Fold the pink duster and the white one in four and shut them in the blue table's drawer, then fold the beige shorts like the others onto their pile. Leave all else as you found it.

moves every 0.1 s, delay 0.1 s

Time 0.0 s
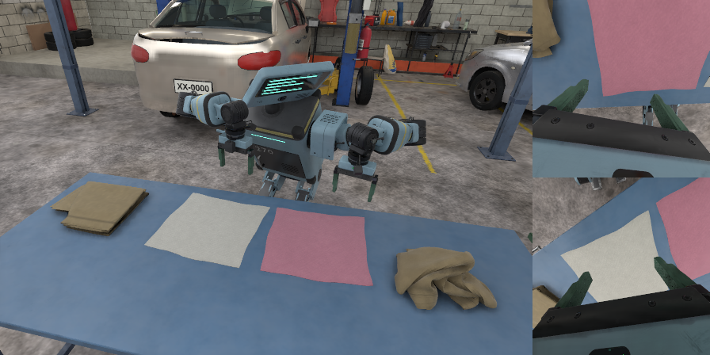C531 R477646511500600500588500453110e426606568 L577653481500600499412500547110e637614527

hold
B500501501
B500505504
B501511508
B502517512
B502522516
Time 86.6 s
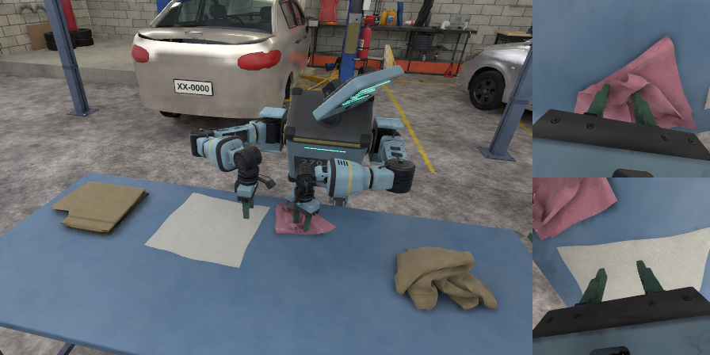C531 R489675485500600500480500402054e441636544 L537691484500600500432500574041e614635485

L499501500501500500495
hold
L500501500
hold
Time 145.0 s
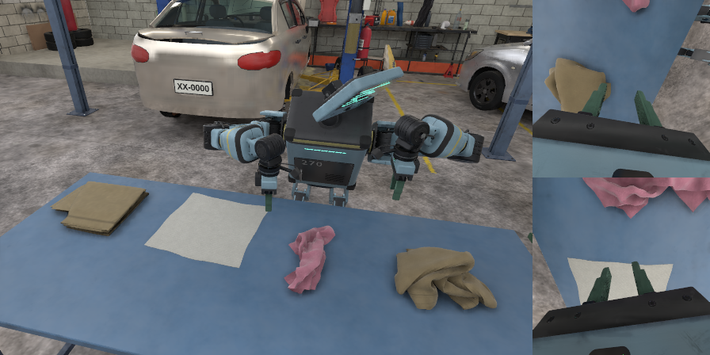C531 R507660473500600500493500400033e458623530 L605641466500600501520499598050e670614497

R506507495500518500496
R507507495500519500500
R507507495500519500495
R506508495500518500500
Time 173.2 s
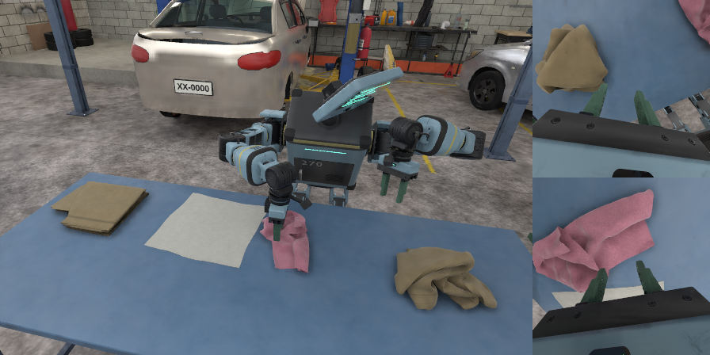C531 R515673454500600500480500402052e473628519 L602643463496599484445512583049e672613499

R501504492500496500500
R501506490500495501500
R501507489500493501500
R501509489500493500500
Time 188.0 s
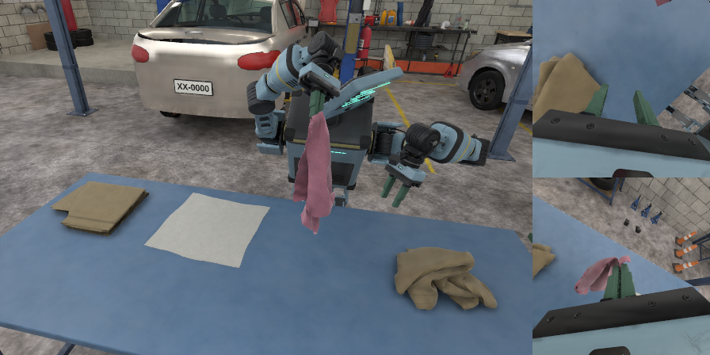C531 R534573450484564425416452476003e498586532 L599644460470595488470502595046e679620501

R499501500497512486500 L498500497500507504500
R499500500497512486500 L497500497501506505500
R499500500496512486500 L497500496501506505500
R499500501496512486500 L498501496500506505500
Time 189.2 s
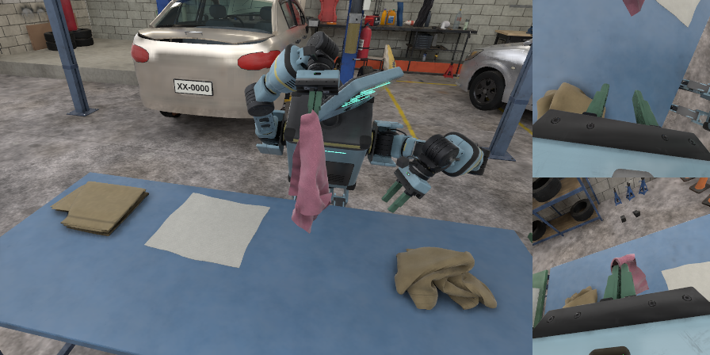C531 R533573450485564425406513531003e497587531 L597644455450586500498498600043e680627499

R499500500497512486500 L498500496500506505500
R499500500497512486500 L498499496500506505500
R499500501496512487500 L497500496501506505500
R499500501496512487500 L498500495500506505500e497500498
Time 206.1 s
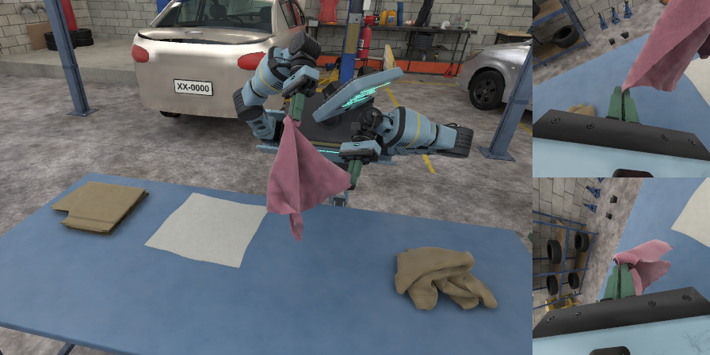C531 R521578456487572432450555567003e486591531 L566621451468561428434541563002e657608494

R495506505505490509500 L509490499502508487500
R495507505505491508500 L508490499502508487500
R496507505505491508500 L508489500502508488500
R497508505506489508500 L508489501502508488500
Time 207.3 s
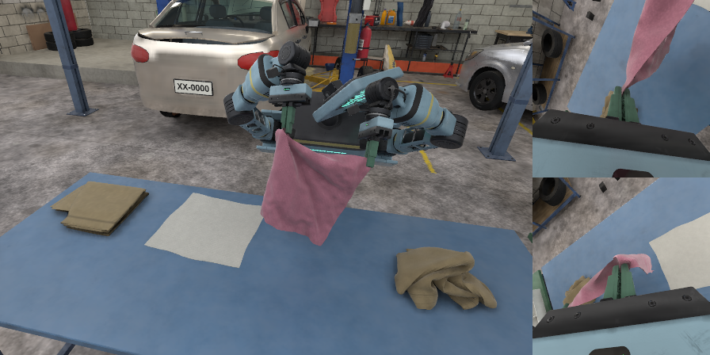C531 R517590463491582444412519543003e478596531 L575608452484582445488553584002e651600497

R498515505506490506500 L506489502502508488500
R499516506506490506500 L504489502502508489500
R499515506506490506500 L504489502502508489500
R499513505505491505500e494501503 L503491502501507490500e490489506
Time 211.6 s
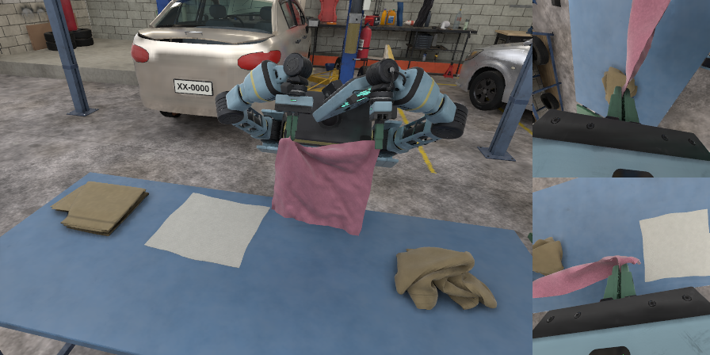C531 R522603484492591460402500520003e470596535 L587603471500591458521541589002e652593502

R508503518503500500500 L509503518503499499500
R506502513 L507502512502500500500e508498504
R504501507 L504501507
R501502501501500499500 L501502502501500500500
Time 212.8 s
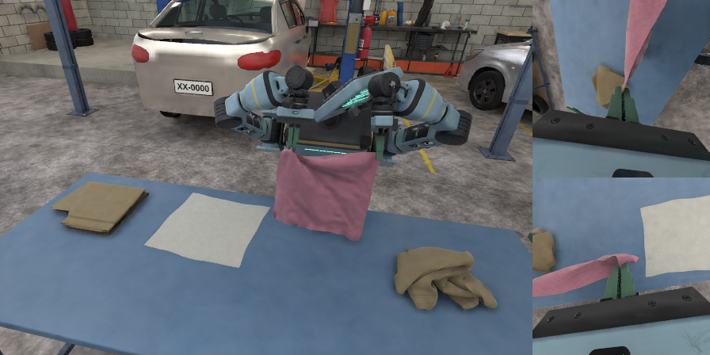C531 R524614483493594467402500520003e468601533 L589614470502594465520534592002e655598499

R494522479503500500500 L494522480503500500500e496509493
R495521480502500500500e500504497 L495521479502500499500
R495521480502500499500e500502499 L495521479502500499500
R494520480502500499500 L495521480503500499500
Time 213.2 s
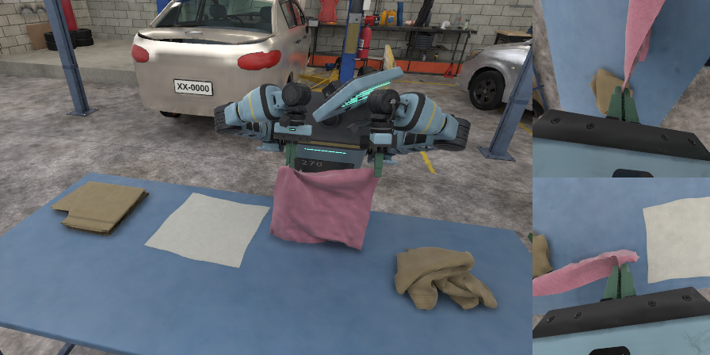C531 R522624473494596471402500520003e469606529 L587624459503595470521529593002e653604495

R494522479503500499500 L494522480503500500500
R494522479 L494522480502500500500
R495522480502500500500 L495522480502500499500
R495522481502499500500 L495522480502500499500
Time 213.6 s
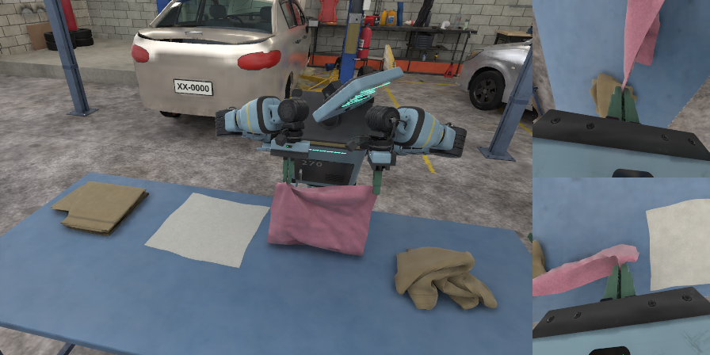C531 R520634464495597475402500520003e470611526 L585634450503596474521525595002e649609491

R495522481502500499500 L495522481502500500500
R494522481502500499500 L495523481502499500500
R495522481502500500500 L495522481502500499500
R495522481502500500500 L495522481502500499500e489508496
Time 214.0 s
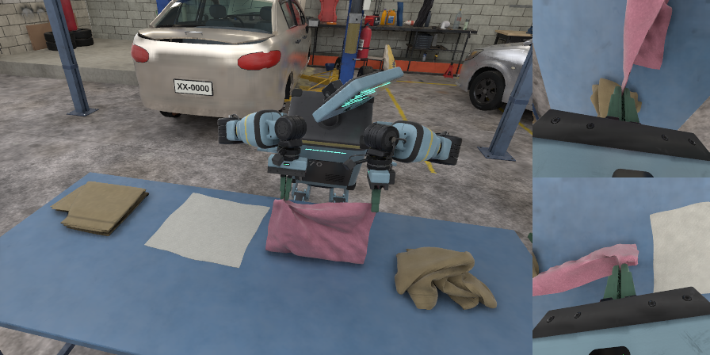C531 R518642456496598478402500520003e472615523 L583642443504597477520522595002e646613489

R495522482502500499500 L495521482502500500500
R496519485502500499500 L496518485502500500500
R497515488 L497515488
R498509492 L498510492
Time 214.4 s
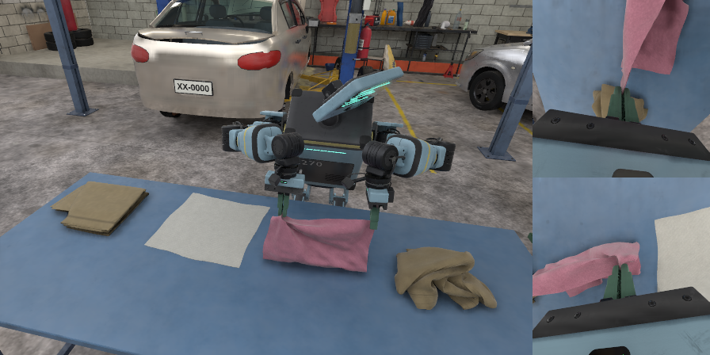C531 R517651448497598482402500520003e476619519 L582651435505598481521518596002e641617487

R498505496 L499506496500500500500
R499502498500500500500 L499502498
R500501499501500500500
hold
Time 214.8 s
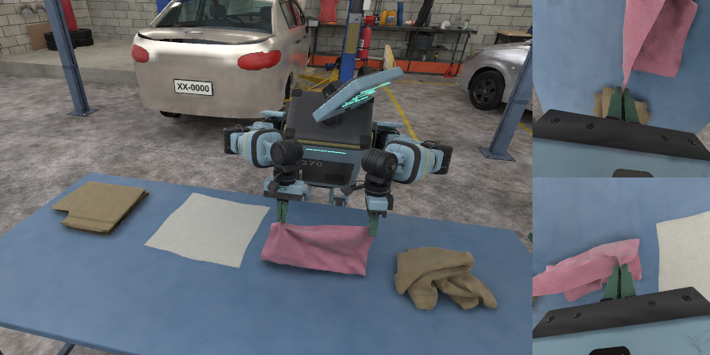C531 R516654446497598482402500520003e478621518 L581654433505598481521518596002e640619486

hold
hold
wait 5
R499502500 L500502501
R499504500 L500504501499500500500
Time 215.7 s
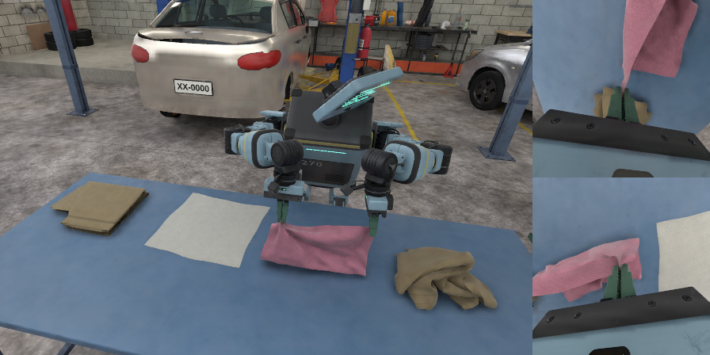C531 R516654446497598483402500520003e478621518 L581654433505598481521518596002e640619486

R500508501 L500508501497500500500
R501511501 L501512502496500501500
R500515501 L501516505495500502500
R500517502 L501518506493500502500
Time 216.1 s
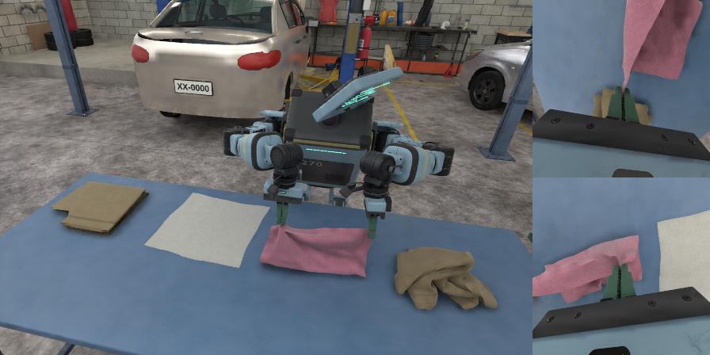C531 R516658446497598483402500520003e476623518 L581658434504597476521523595002e644621486

R500518503 L501518507492500502500
R500518504 L501518508492501502500e517506501
R501518505501500500500 L502517509493501502500e516503502
R502517507503500499500 L502515511493500502500e515504502
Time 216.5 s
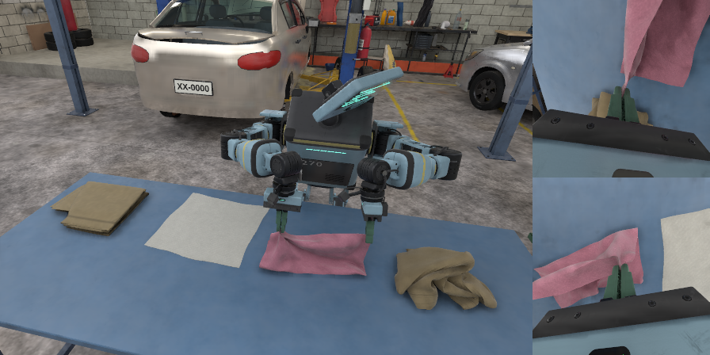C531 R516666448496598483402500520003e473627519 L581666437502594465521534592002e651624487

R502517509504500499500 L502514512493500502500
R501517511503500499500 L502515512492500502500
R502516513503500499500 L502514513492500502500
R502516514504500499500 L502513514492501502500
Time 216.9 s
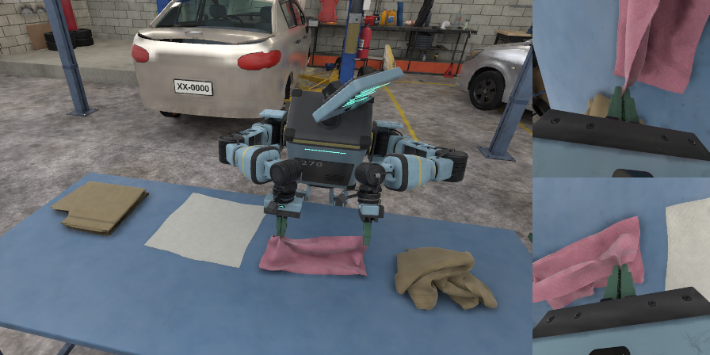C531 R516672451497599487402500520003e471630519 L582672441500590456520544588002e656626488

R503515513504499499500 L503513514493501502500
R503514513503500499500 L503514514493500502500
R503513514503500500500 L502513515493500502500
R502513514503500500500 L503513516493500501500
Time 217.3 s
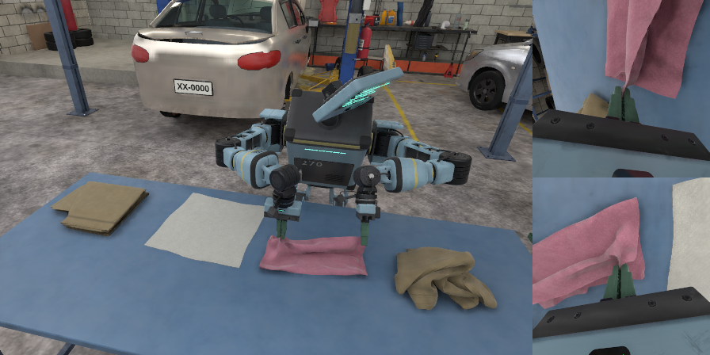C531 R517680458499600493402500520003e468634520 L582679448497583444519555581002e661630489

R503512515503500499500e493504504 L503513516493500501500
R503512515503500499500e493503505 L503513516494501502500e504506500
R503511516503500499500 L503512517494501502500e503504501
R503510515 L503511516493500501500
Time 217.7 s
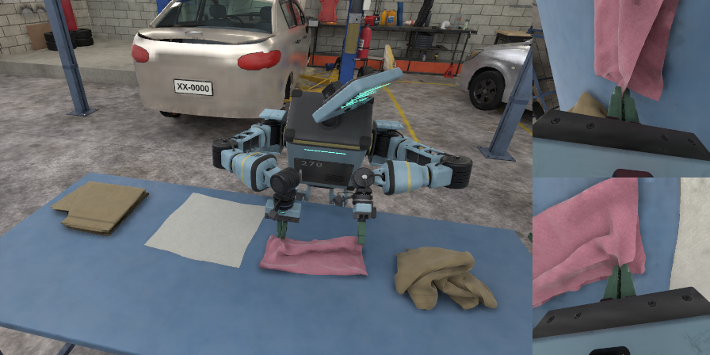C531 R518684463499600496402500520003e465636521 L583684454495578437519563576002e663633489

R503510513502500500500 L502511515494500501500
R503508511 L502509512496500501500
R502504508502500499500 L502505508497500501500
R501502505 L501503505
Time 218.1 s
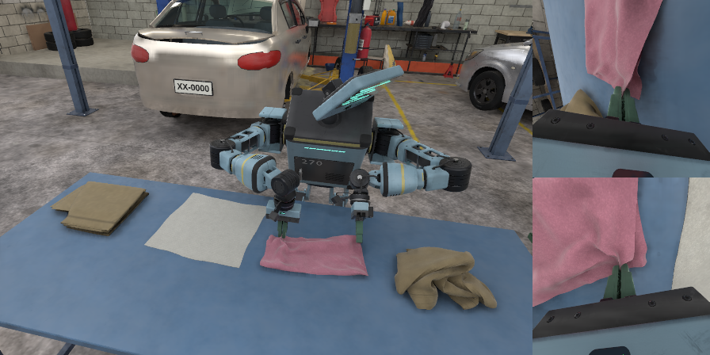C531 R519688469499600499402500520003e463637523 L584688461494572431518569570002e662635489

hold
L500501501
hold
hold
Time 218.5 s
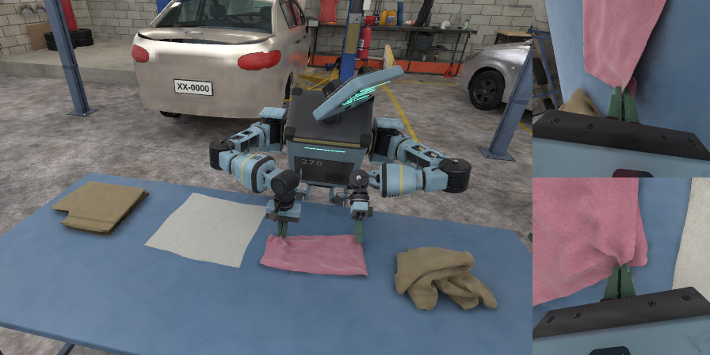C531 R519689470500600500402500520003e463638523 L584689462494571430517570569002e662636488

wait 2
R500502500
R500503500
R500505500
R500505500
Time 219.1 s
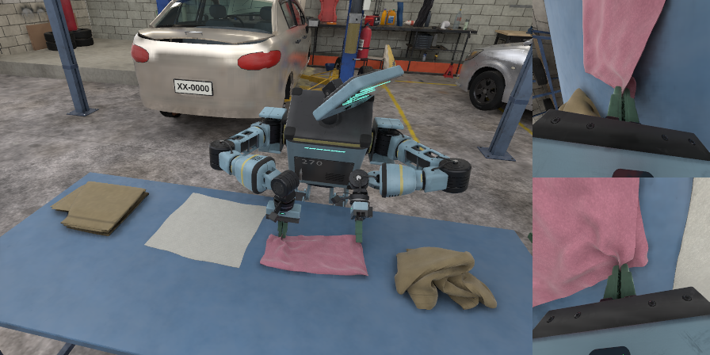C531 R519690470500600500402500520003e463638523 L584689462494571430517570569002e662636488

R500505500
R499504500500500500510
R498504500500500500506
R497503501500500500505
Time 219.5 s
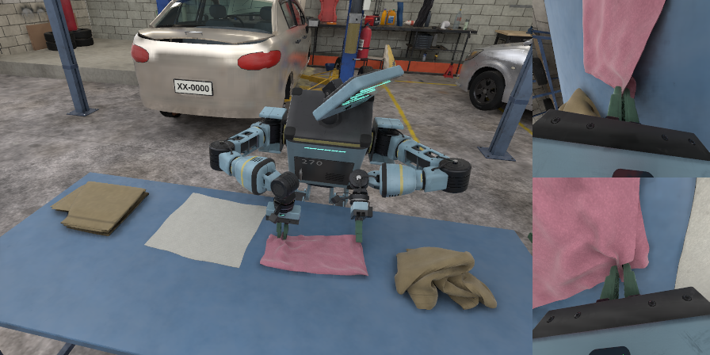C531 R519691470500600500402500520013e462639523 L584689462494571430517570569002e662636488

R496501502
R495501501500500500511
R495501501
R496501501500500500518
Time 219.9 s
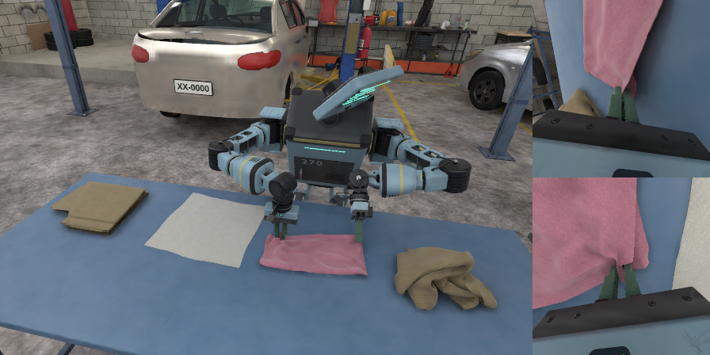C531 R517691471500600500402500520016e461639524 L584689462493571430517570569002e662636488

R496501501
R496501501500500500508
R496501502
R496501502500500500508
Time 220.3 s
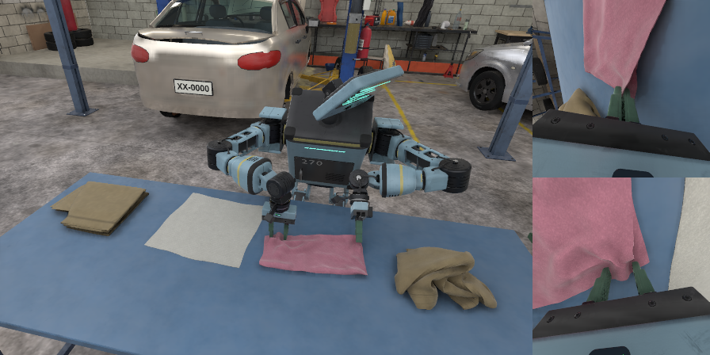C531 R515691471500600500402501520038e460639525 L584689462493571430517570569002e662636488

R496501501
R496500501 L500500500500500500507
R497498501 L500499500
R499495500 L500499501500500500507
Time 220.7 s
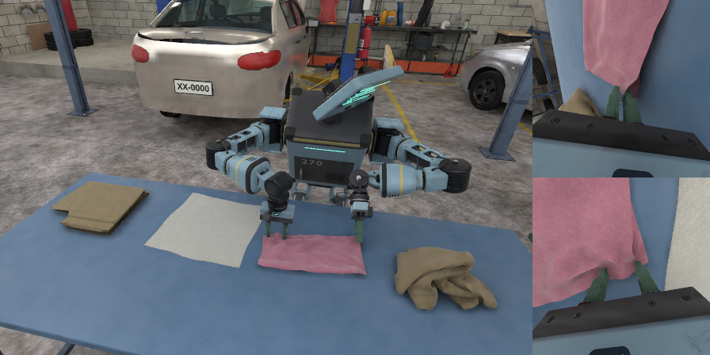C531 R514691472500600500402500520046e459639526 L584689462493571430517570569009e662636488

R500492500 L500498501
R500492500 L501498502500500500507
R500492500
R500492499 L501499502
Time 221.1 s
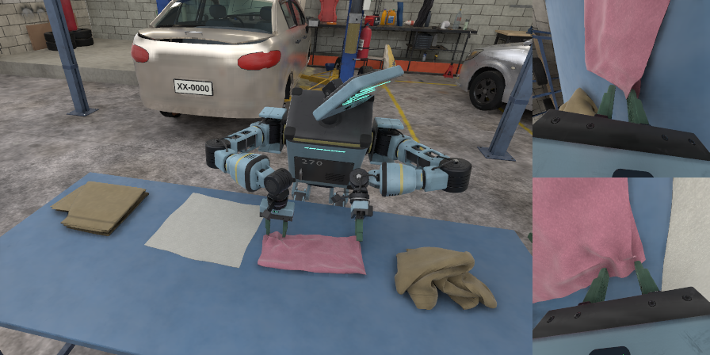C531 R514688472500600500402500520046e459638526 L584688463493571430517570569022e663636489

R500494499 L501496504501500500500
R500496500500499500503 L502493508503500499505
R500494500 L504488515506499498500
R500491499 L505483520509499498506
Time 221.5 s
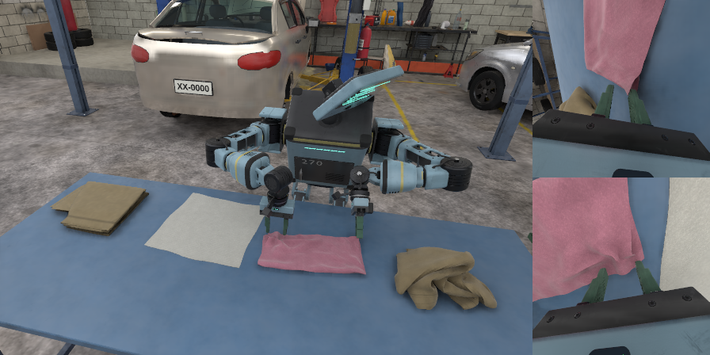C531 R514686471500600500402501520049e459637526 L585686466494573432518568571027e663635489

R500488499 L505480518513498498500
R500486498500500500504 L504480512515496499507
R500485498 L502481507515493501500
R500485498 L502482504514491503507
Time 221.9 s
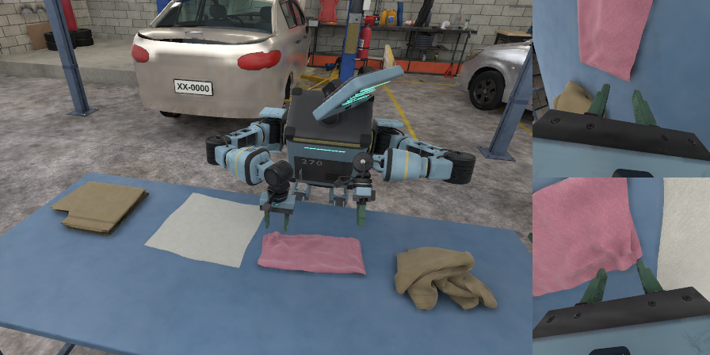C531 R514680471500600500402501520053e460634526 L586676473498586449513551585040e664628490

R500485498 L502484502514490503500e502490503
R501485498500500500505e504489498 L503486501514490503507
R500485498e504490498 L503488501514490503500
R500485498e502491500 L503490500514491503504
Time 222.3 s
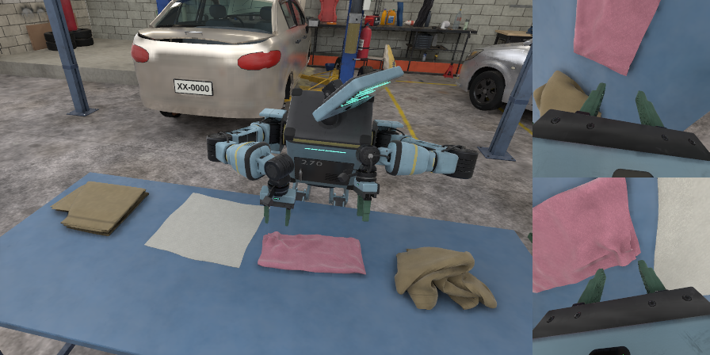C531 R514674470500600500402501520058e461631525 L587670473499594465499535594054e665625491

R500489499e503495498 L503494499512492503500
R500489499 L503496498509493502500
R500493499 L502499499507495501500
R500496499 L501500499504497501500
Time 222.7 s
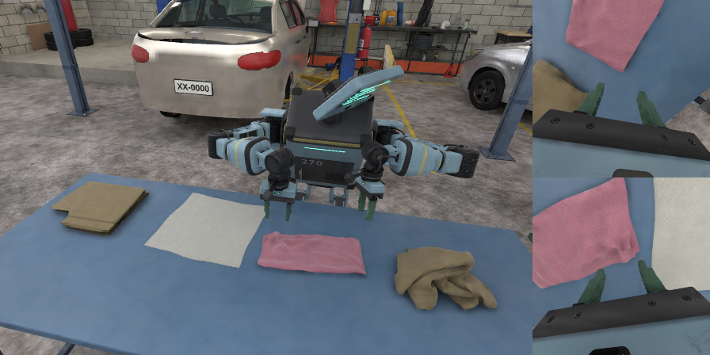C531 R514668469500600500402501520058e462628525 L589668473497598482486517597058e666625492

R500498500
R500499500 L500500500500500500503
hold
L500500500
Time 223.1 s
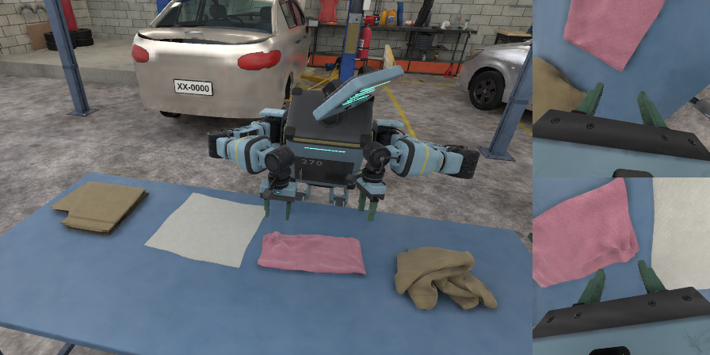C531 R514668469500600500402500520058e462628525 L589668473497598483485516598061e666625492

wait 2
B500499500
B499497500
B498493500
B496490500
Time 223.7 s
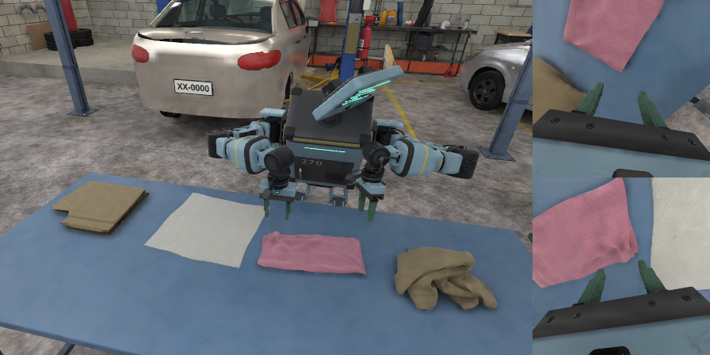C531 R513668470500600500402500520058e461628526 L588668474497598483485516598061e665625492

B495486500
B494483500
B493480501
B492478501
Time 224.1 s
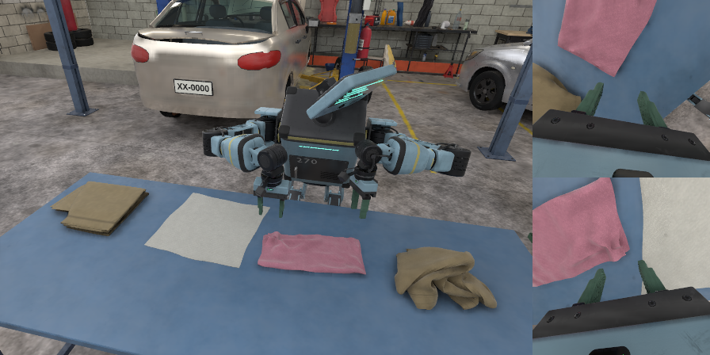C531 R507668474500600500402500520058e454628530 L581668478497598483485516598061e659625496

B492475501
B491472500
B490469500
B489467501
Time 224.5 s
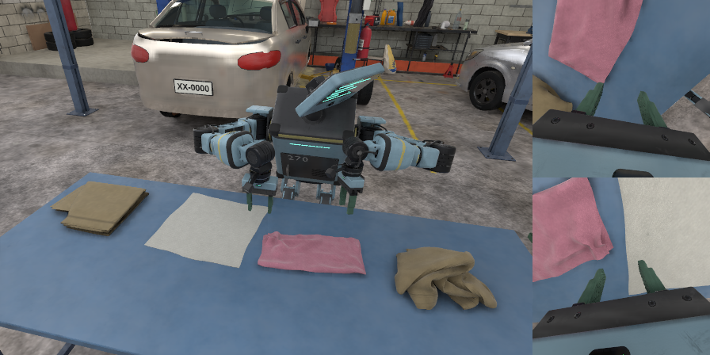C531 R496668480500600500402500519058e444628536 L571668484497598483485516597061e648625503

B488466501
B487465501
B487463501
B487462501
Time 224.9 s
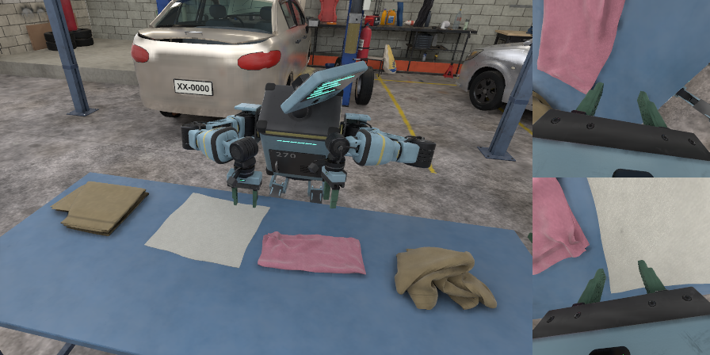C531 R483668489500600500402500519058e430628544 L557668493497598483485516597061e635625512

B487461500
B487461500
B487461501
B487461501
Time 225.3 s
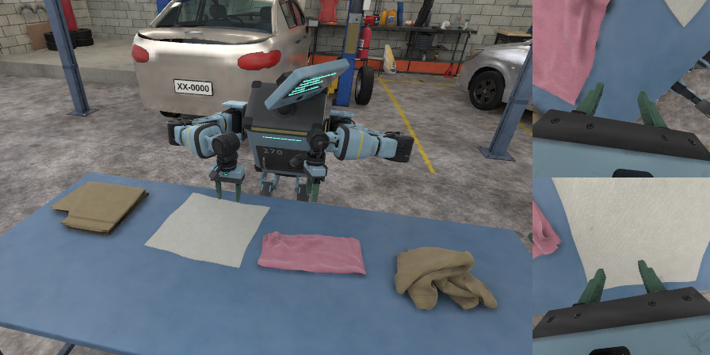C531 R467668498500600500402500519058e415628553 L542668502497598483484516597061e619625521

B487462501
B487462501
B487463501
B488465501
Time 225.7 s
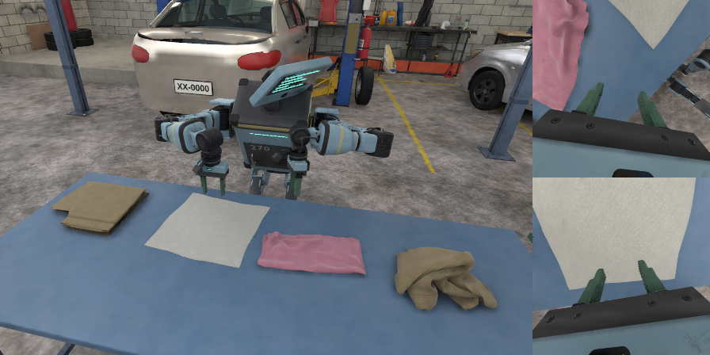C531 R453668506501600500402501519058e400628561 L527668511497598483484516597061e605625530

B489467500
B490469500
B490472501
B491474501
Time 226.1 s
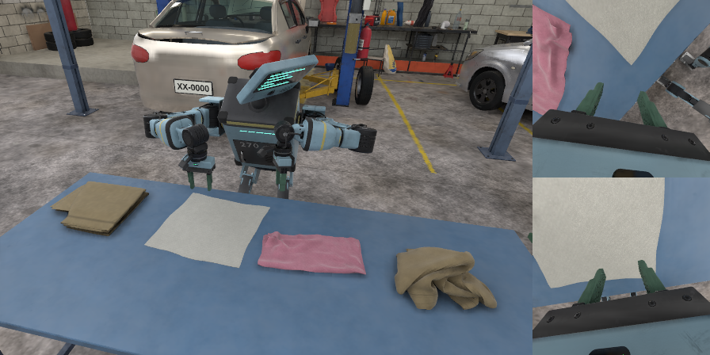C531 R441668513501600500402501519058e390628567 L516668517497598483484516597061e595625536

B492477500
B493479500
B494482501
B495486501
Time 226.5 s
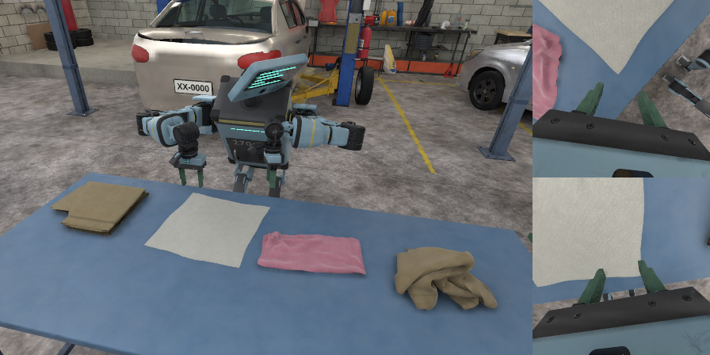C531 R433668518501600500402501518058e381628572 L508668522497598483484516597061e586625541

B496489500
B497492500
hold
hold
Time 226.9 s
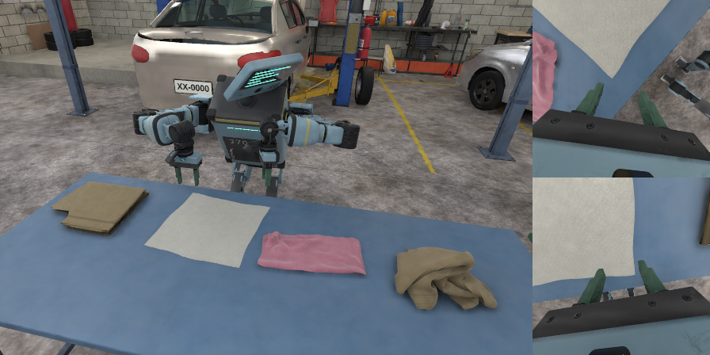C531 R429668520501600500402501518058e376628575 L504668525497598483484517597061e581625544

hold
hold
hold
R499500500500498500500 L499500498
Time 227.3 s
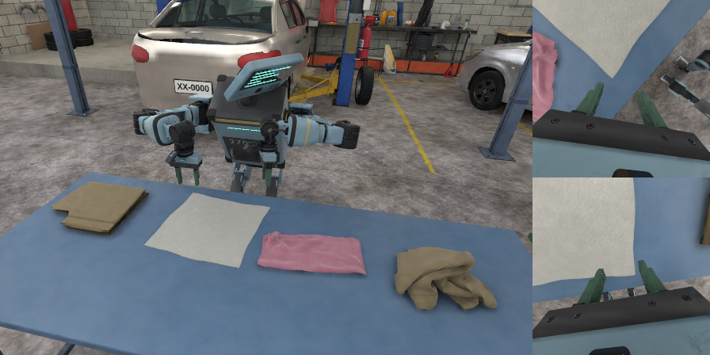C531 R429668520500600500402500518058e376628575 L504668525497598483484516597061e581625544

R500500499500496500500 L498500494500501500497
R499500498500494500500 L496501489501503500500
R498500497500490500500 L494501484502504499500
R497501496500487500500 L493501479502504499500
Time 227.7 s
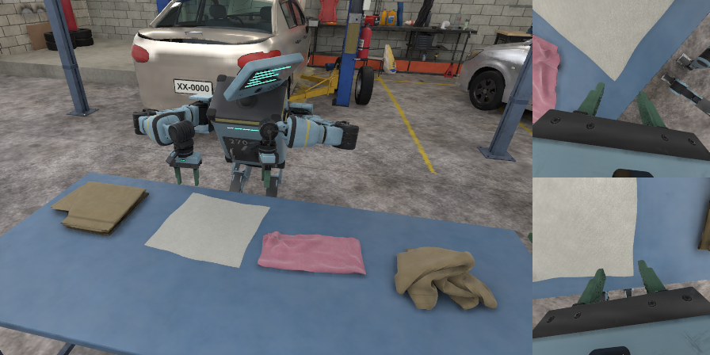C531 R429668520500600500401500511058e376628575 L503668521497599484486515598058e580626544

R496501495500484500500 L492502476502505499500
R496501494500482500500 L491502475501506499500
R496502494500482500500 L491503475501507499500
R495502493500482500500 L491504476502506499500
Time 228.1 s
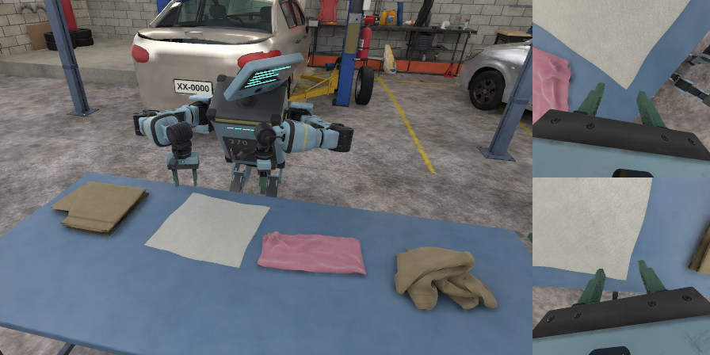C531 R427668517500600500401500483058e377629574 L500669509497599488496512599058e573628541

R495502493500482500500 L492504477502506499497e485501496
R495503493500482500500 L492504477502506499500e483499496
R494503493499482500497 L492505478502506500500
R494504492499482500500 L492506480502506500500
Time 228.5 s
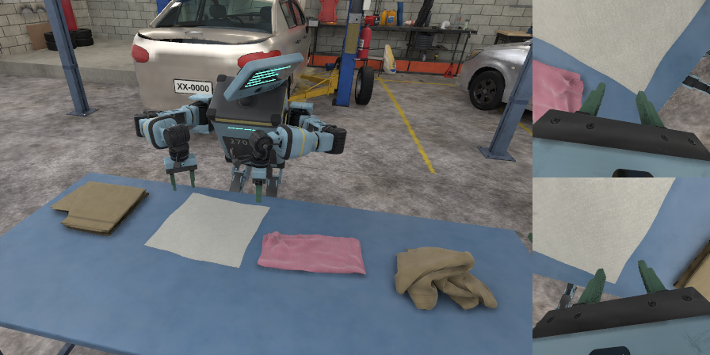C531 R426669514500600500408500460057e378630573 L497671501498600492504509600055e568628539

R494504491500482500500 L493506481501506499500
R495505491500482500500 L493506481501506499500
R495505492500482500500 L494507482502507499500
R494506491500482500500 L494508483502507499500
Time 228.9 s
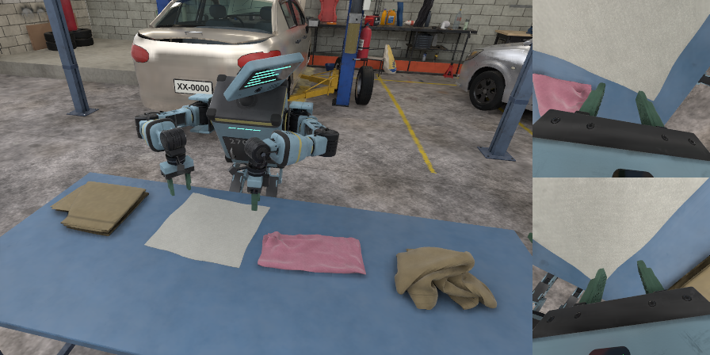C531 R423672510500600500425500434055e380631572 L494674491498600495515505599055e558630537

R494506491500482500500 L494508484502506499497
R494507491500482500500 L494509485502506499500
R494508491499482500497 L495509486502506499500
R494509490499482500500 L495509487501505499500
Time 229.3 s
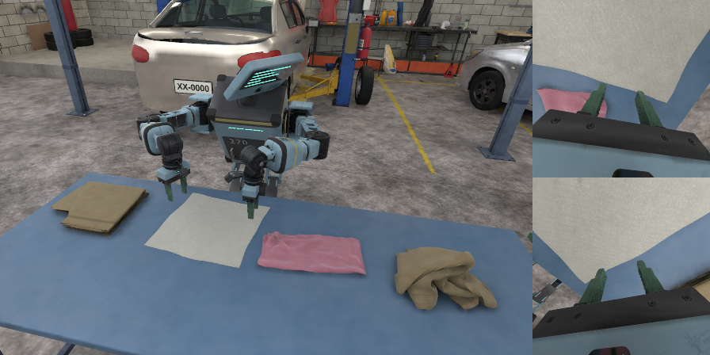C531 R421674506500600500443500418054e381632571 L492677485499600499524501597052e552632536

R494509490500482500500 L495510488501504499500
R493510491500482500500 L496515489
R493512491500484500500 L497518490
R495518492500491500500 L497517492
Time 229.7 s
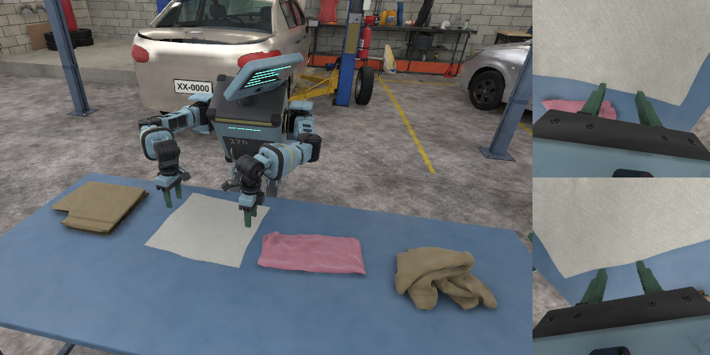C531 R418678502500600500467500406052e383634570 L491683480500600501528499596052e544634535

R496524493 L497515494
R496523495 L499510496
R498515497 L499506497
R500509499 L499505499
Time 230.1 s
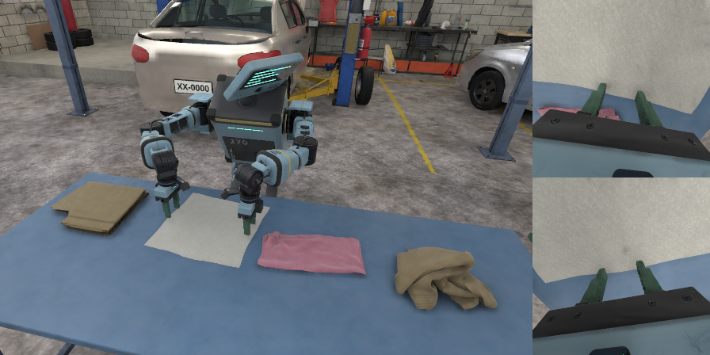C531 R417688499500600501472501404052e385639569 L490688477500600500528500596052e540638535

R500506500 L500505500
R500507500 L500506500
R499508500 L500508500e501499500
R499507500 L500507500e501500500
